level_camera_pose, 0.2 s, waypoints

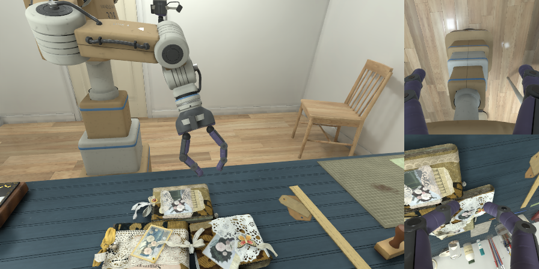R 27 330 416, 32 87 -38, 95 -31 8, 32, tips 0 -25 146, 0 24 146. L -164 118 986, 0 100 0, 16 0 -99, 126, tips 0 75 146, 0 -74 147. Camera 447, 1 50 87, 100 -3 0
R507582354532587462595469508032t500500500i500500500 L459529496500600500516500401126t500500500i500500500

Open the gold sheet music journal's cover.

R507584351533586462594468508033
